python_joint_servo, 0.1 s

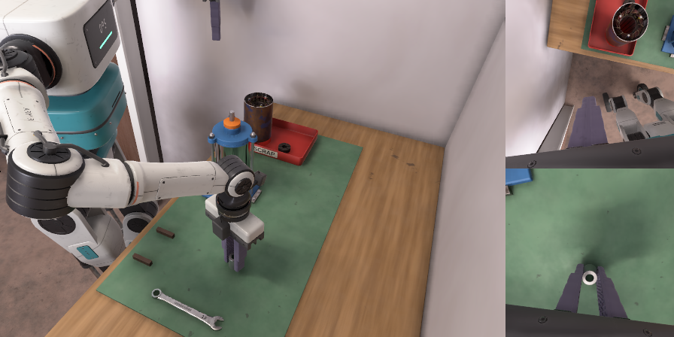R joints 91 61 -114 95 -91 68 -10, 456 -370 32, 0 0 -100, 69 -72 0, 23. L joints 128 59 -107 112 -67 98 45, 392 274 302, 0 0 -100, -12 -99 0, 0. Torso joints 385. Base. Camera 471 -867 737, 3 76 -65, 100 -2 2
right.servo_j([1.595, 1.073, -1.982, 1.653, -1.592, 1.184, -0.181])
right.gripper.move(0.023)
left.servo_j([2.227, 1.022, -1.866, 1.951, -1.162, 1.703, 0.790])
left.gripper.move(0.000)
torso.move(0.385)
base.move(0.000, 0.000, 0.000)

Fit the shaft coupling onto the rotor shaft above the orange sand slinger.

right.servo_j([1.654, 1.072, -1.951, 1.714, -1.574, 1.266, -0.189])
right.gripper.move(0.001)
